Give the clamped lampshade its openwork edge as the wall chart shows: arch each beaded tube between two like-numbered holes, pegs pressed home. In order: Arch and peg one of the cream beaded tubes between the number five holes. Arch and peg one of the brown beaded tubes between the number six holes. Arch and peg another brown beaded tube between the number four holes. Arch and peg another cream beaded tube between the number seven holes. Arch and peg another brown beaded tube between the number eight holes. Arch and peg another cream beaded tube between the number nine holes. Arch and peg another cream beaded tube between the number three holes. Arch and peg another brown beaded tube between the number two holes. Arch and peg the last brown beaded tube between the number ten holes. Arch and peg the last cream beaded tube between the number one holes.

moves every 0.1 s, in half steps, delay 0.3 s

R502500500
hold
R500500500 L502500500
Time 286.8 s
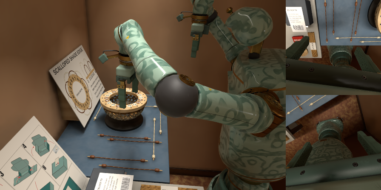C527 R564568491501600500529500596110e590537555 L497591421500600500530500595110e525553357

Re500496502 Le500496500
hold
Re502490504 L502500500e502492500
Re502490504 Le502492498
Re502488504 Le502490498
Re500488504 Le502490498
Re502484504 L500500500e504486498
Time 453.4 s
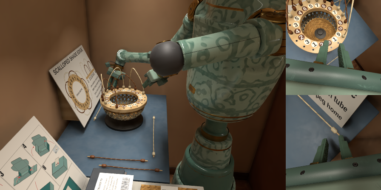C527 R456655564468588464419495559026e540591560 L513606487455572553575499566024e523543390

R493516493
R495512494
R496508496
hold
R500502498
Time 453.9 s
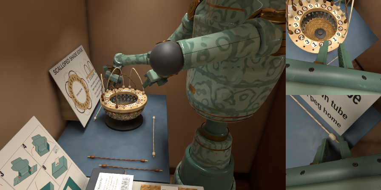C527 R453660562468588464419495559026e535589557 L513606487455572553575499566024e523543390

hold
hold
R500498500498500500474
hold
hold
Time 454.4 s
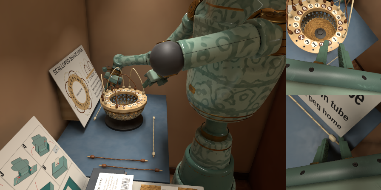C527 R452661562468588464419495559026e534589557 L513606487455572553575499566024e523543390

hold
hold
R502502498
Re505496513
R500502496e507490525
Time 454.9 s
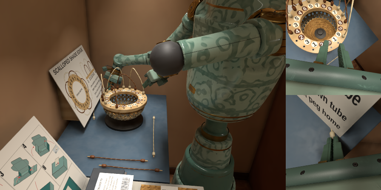C527 R452660562468587463419495559003e534589557 L513606487455572553575499566024e523543390

R502502496500498500500e505486526
R506502497e508492519
R514500498
R526498501500502498500
R536496500500504500500
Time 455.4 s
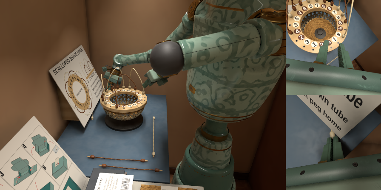C527 R452660562467587463419495559003e536587562 L513606487455572553575499566024e523543390

R548494501500508500500e568512529
R558490498500514500500e583508537
R570488494500518500500e596508534
R580488491498524502500
R582490491498528502500
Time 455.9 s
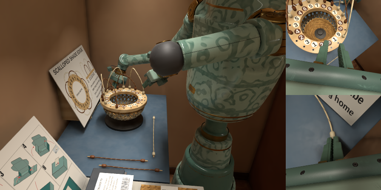C527 R463660562466588466424495564003e551590569 L513606487455572553575499566024e523543390

R584492491498530500500
R584496491500530500500
R586498493500532500500
R586498493500532502500e601504465
R584498493500532502500e598504453
